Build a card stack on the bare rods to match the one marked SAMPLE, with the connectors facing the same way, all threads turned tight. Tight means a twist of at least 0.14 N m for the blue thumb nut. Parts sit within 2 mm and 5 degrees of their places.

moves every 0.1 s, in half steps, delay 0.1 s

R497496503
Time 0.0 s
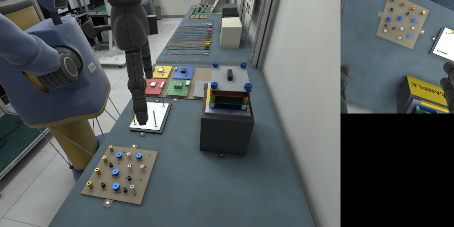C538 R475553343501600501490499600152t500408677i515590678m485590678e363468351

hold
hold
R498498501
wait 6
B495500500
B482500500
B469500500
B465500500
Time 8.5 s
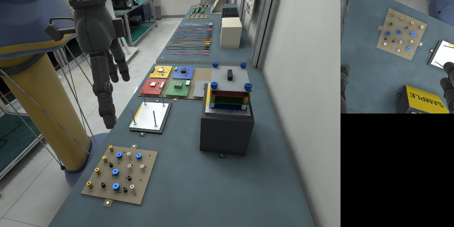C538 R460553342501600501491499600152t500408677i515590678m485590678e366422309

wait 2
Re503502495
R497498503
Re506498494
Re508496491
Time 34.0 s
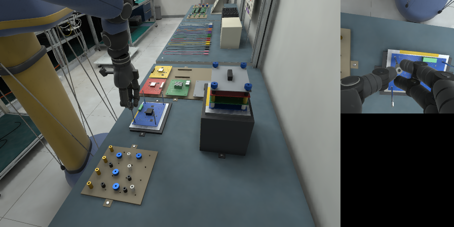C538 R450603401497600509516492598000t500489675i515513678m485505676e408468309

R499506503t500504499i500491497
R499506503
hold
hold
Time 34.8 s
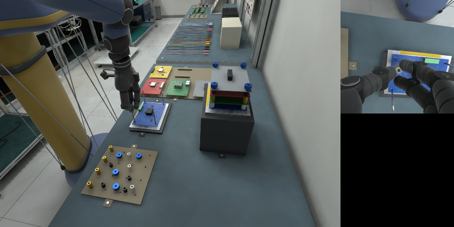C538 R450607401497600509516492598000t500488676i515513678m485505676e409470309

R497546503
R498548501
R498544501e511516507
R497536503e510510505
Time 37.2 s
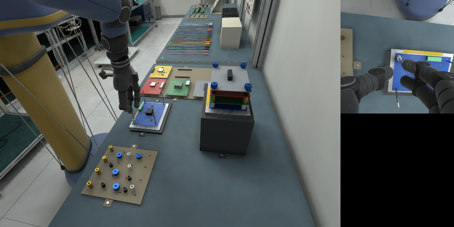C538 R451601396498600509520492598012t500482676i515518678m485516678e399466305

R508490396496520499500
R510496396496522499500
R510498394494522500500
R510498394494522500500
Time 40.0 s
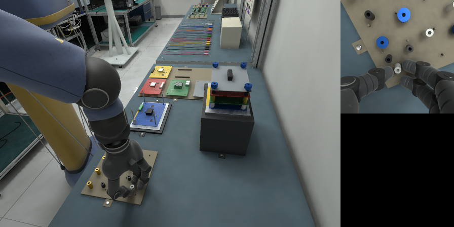C538 R459625325500600500564500577012t500482676i515518678m485516678e380466299

Rt500503500i500495499m500496500
Rt500504500i500494499
Ri500495500m500495500
Rt500504500i500496500m500495500
Rt500499500i500501500m500495500
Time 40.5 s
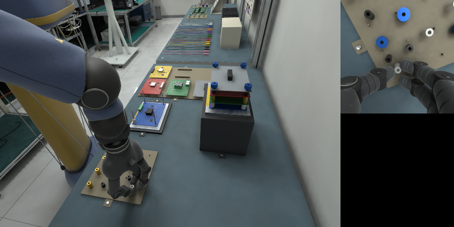C538 R459625325501600500564500577005t500485676i515513678m485512678e380466299

Rm500495500
Rt500502499i500497499m500500499
Rt500506498i500494498m500499498
Rt500508497i500492498m500497498
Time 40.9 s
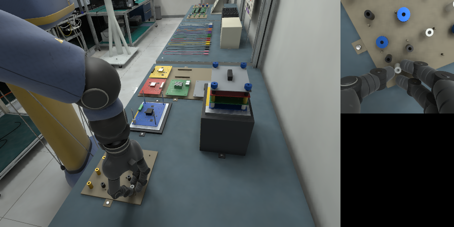C538 R459625325501600500564500577002t500485676i515513678m485508677e380466299

Rm500497499
hold
Ri500493497
Ri500492497
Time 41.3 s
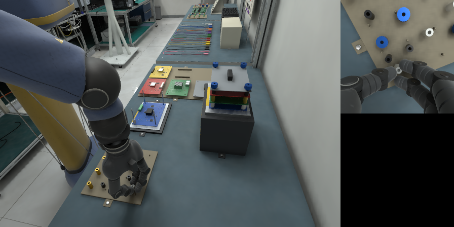C538 R459625325501600500564500577000t500488675i515513678m485505676e380466299

R498494501
R499478503
R499458503
R497436505
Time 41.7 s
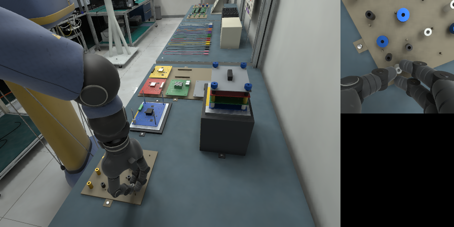C538 R459621325501600500564499577000t500488675i515512678m485505676e378465299

R500422513
R505422536
R510432558503500501500
R517448579
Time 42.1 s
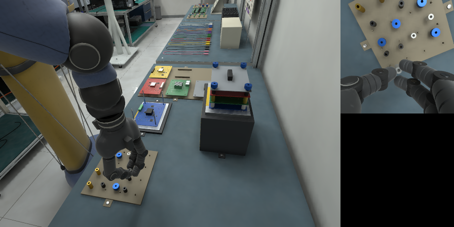C538 R460606332501600501564499577000t500488675i515512678m485505676e373462298

R521464592504500501500
R522480600
R519486605504498501500
R521492609504498501500e563512513
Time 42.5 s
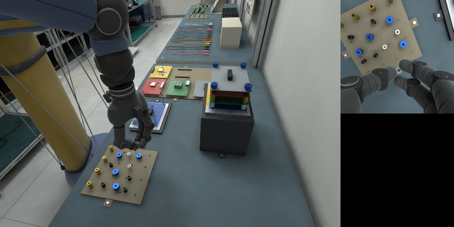C538 R465601353501600503564497577000t500488675i515512678m485505676e382464300

R521496609504500501500e569512518
R523496608506500498500e568512520
R519498610
R520496607504500499500
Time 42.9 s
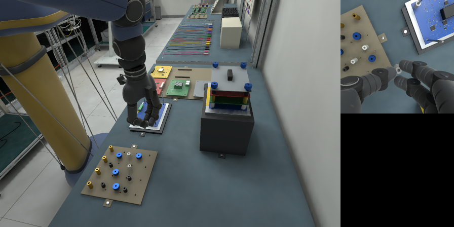C538 R470600376502600506563494577000t500488675i515512678m485505676e398467304

R519496603506500500500
R515498579
R509498554504500499500
R502496527
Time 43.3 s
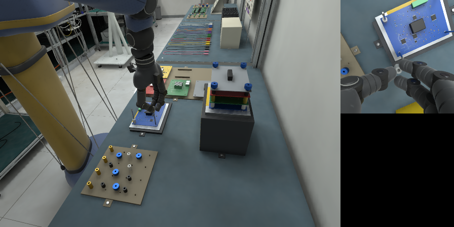C538 R474600394502600509564492577000t500488675i515512678m485505676e410471310

hold
hold
Rt500504499
hold
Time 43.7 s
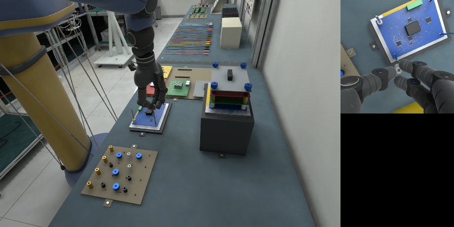C538 R474600395502600509563491577000t500488675i515512678m485505676e410471310

R497500503
R494502506502500499500i500491497
R492502507504500499500
R491504505504500499500
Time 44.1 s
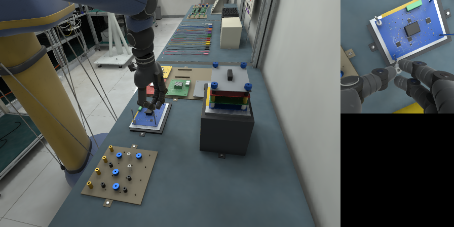C538 R473601396502599511563490577000t500487676i515512678m485505676e409471309

R492506502
R495506504502500499500
R497506503
R499506503
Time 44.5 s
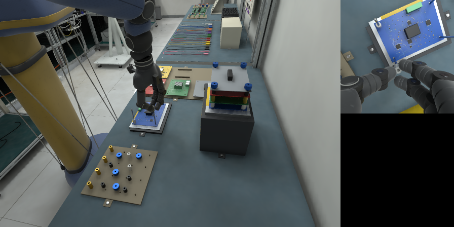C538 R472603396503599512563489577000t500487676i515512678m485505676e408472309

R499506503
R498506501
hold
hold
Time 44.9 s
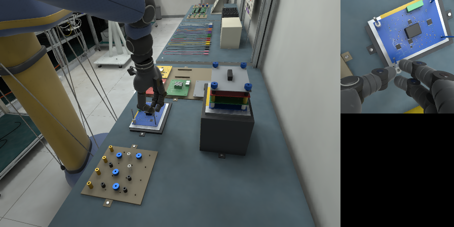C538 R472605396503599512563489577000t500487676i515512678m485505676e409472309

hold
R497510503
R497524503
R499538503e510510505
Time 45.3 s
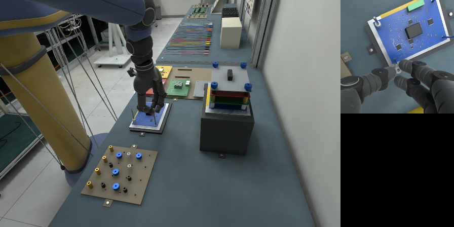C538 R472608396503599512563489577000t500487676i515512678m485505676e409473310

R498546501e513510506
R498548501
R496546501
R497534503
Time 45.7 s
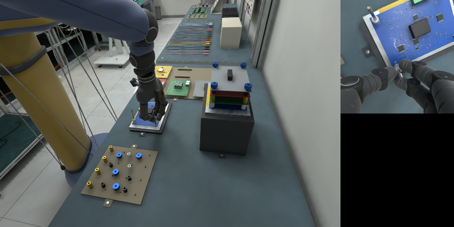C538 R472619396502599512563489577000t500487676i515512678m485505676e413477312

R496522501t500504499i500493497
R498510501t500501500i500498499
Rt500499500i500501500m500501500
Rt500497500i500502500m500503500
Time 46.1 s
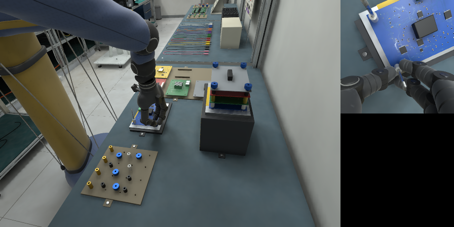C538 R472622396503599512563489577000t500487676i515513679m485505676e414478312

Rt500496500i500503500m500504500
Rt500496500i500503500m500505500
Rt500498500i500503500m500503500
Rm500506501
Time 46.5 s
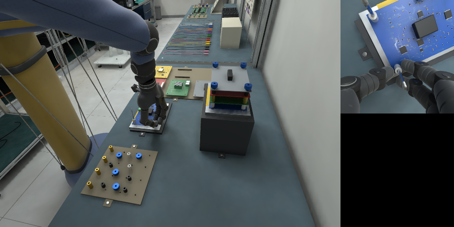C538 R472622396503599512563489577008t500482676i515516679m485510676e414478312

Rm500506501
Rm500505502
Rt500499500m500503501
Rm500502501
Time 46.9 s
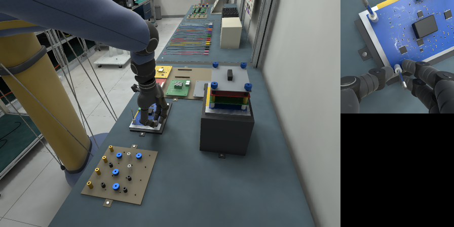C538 R472622396503599512563489577012t500482676i515517679m485516678e414478312

hold
R497494503
R497478503
R498458501
R498436501
R497422499500498500500
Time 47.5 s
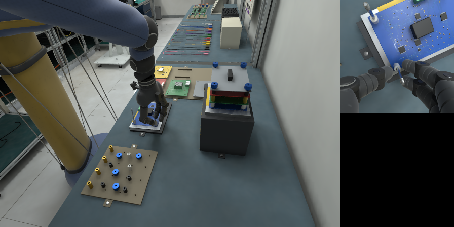C538 R472616396503599512563489577013t500482676i515517679m485517678e411475311

R491422486498488501500
R485430467496474501500
R476454438494452502500e455466477
R467476416494434502500
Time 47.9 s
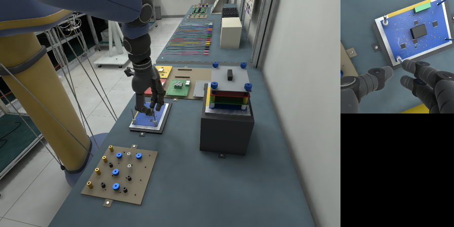C538 R470601390502599511552489585013t500482676i515517679m485517678e402469306

R460492402494426500500
R458496398493424498500
R460496402491426497500
R461498405492426496500
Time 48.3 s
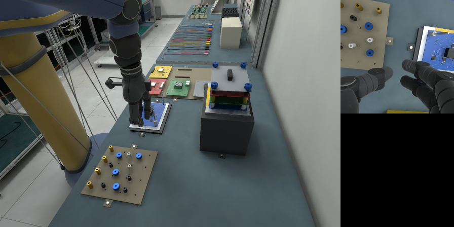C538 R462599368498600506499494600013t500482676i515517679m485517678e387465301

R462514416494432496500
R466534423494440496500
R476552445495456497500
R485568467497474497500
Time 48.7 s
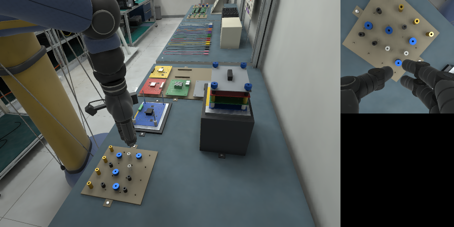C538 R455605350499600501453499588013t500481676i515517679m485517678e377464299

R492562488499488498500
R495546497
R496524501
hold
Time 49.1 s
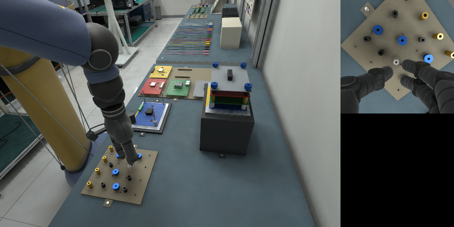C538 R454617347499600501445499584013t500481676i515517679m485517678e380466299

hold
hold
R500504500
R502514499
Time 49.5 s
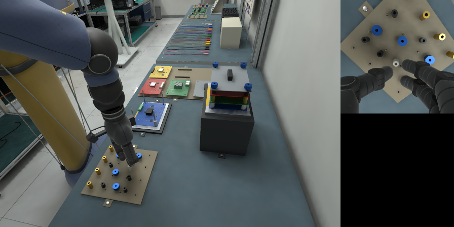C538 R454618347500600501445500584013t500481676i515517679m485517678e380466299

R500522500
R499526498
R497522499
R498516501
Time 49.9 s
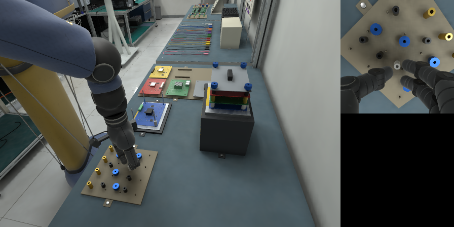C538 R454623346500600501445499584013t500481676i515517679m485517678e383468300

hold
R499498503
Rt500503500i500495499m500496500
Rt500504500i500494499
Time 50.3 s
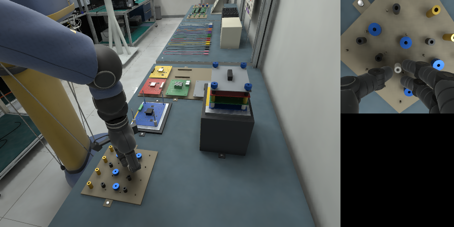C538 R454625346500600501445499584012t500482676i515517678m485516678e384468300

Rt500504500m500495500
Rt500504500i500495500m500495500
Rt500499500i500501500m500495500
Ri500501500m500495500
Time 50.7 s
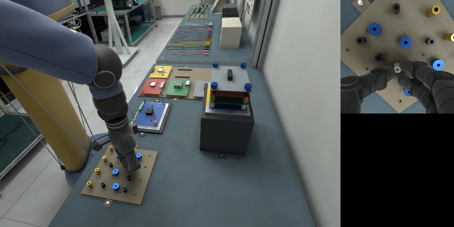C538 R454625346500600501445499584003t500485677i515512678m485510678e384468300

Rt500502499i500497499m500499499
Rt500506498i500495498m500499498
Rt500509497i500493498m500497498
hold
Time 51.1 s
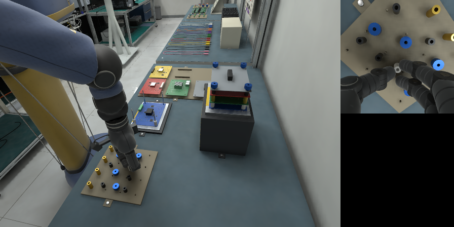C538 R454625346500600501445499584000t500487676i515512678m485507676e384468300

Ri500493498
Rt500505498i500491497
hold
hold
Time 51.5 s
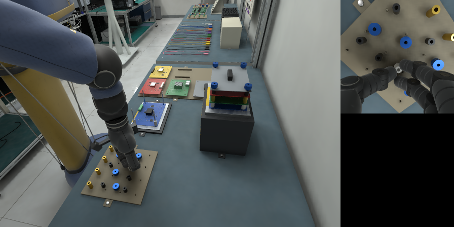C538 R454625346500600501445499584000t500488676i515512679m485505676e384468300

R498480501
R499458503
R497436505
R495424512
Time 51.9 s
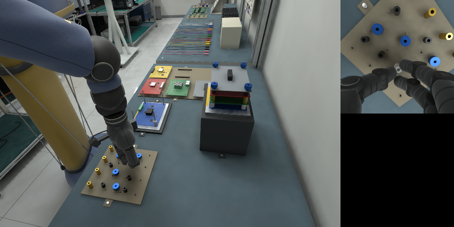C538 R454618346500600501445500584000t500488676i515512679m485505676e379466299

R500424534
R503432556
R504448578501500504500
R507462592e551504509
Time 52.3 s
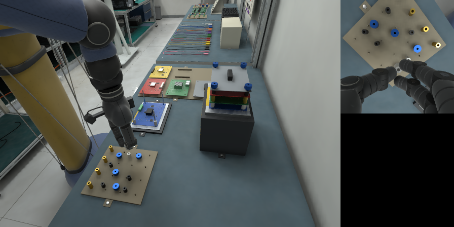C538 R455603357500600501446499584000t500488676i515512679m485505676e379464299

R506476601501502504500
R507482611501502504500
R504490615501502504500
R504496610501502504500
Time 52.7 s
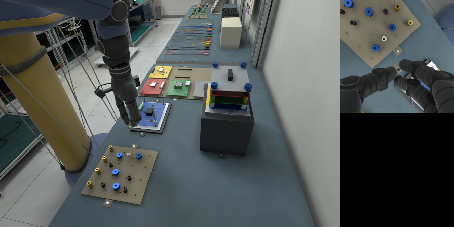C538 R456600379498600502447497585000t500488676i515512679m485505676e395467304

R504498610501500504500e591520536
R504498610503500503500e594516543
R505496612503502503500
R504496610503502503500
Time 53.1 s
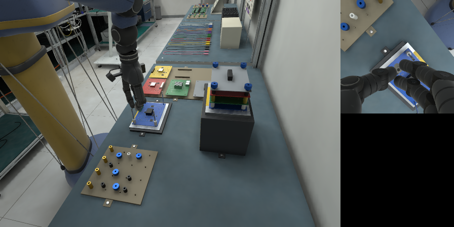C538 R457600403496600503448495585000t500488676i515512679m485505676e416471313

R504498610503502503500
R504498610501502504500
R504498610501500504500e591520567
R504498604503500503500t500504499i500490496
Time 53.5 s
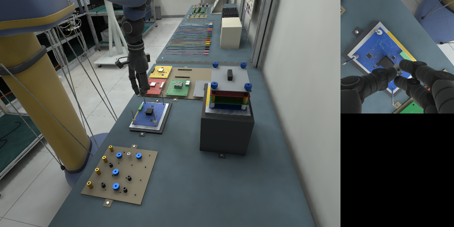C538 R458600427493600504449493586000t500488676i515512679m485505676e437477327

R503496579
R500496552
R498496526
hold
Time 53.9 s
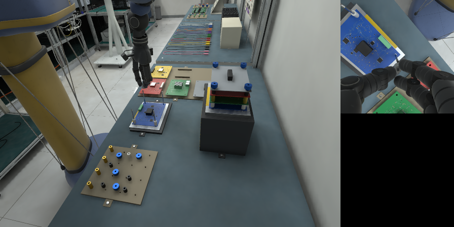C538 R459600439492600505449492586000t500487676i515512678m485505676e446479336

hold
hold
R499498503
R496500501
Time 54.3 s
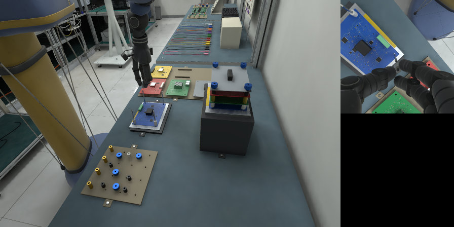C538 R459600439492600505449491586000t500487676i515512678m485505676e446479336

R494502500499500498500
R491502499499500496500
R491504497
R495506497499500498500
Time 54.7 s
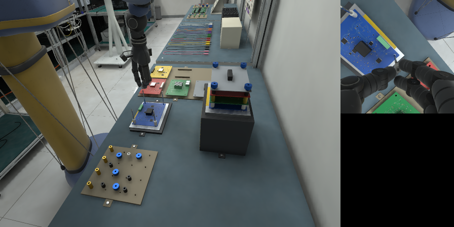C538 R458601439494600505449493586000t500487676i515512678m485505676e445480335

R496506501499500498500
R497506503
R496506501
R498506501
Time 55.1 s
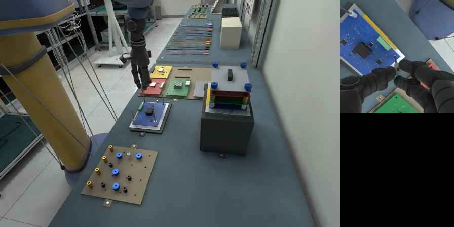C538 R458603438495600505449493586000t500487676i515512678m485505676e445481335

R498506501
hold
hold
hold
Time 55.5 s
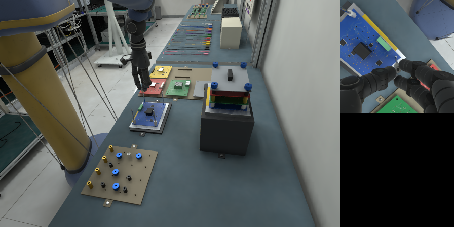C538 R458604438495600505449493586000t500487676i515512678m485505676e445482335

R497510503
R497524503
R499538503e499516503
R498546501e496520501
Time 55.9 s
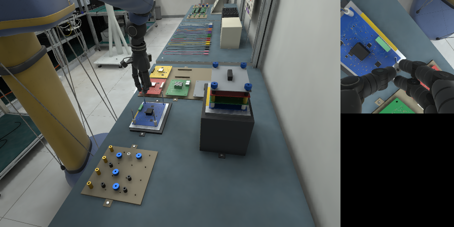C538 R458610438494600505449493586000t500487676i515512678m485505676e446484336

R498548501e494524502
R496546501e494524502
R497536503
R497524503t500504498i500493497
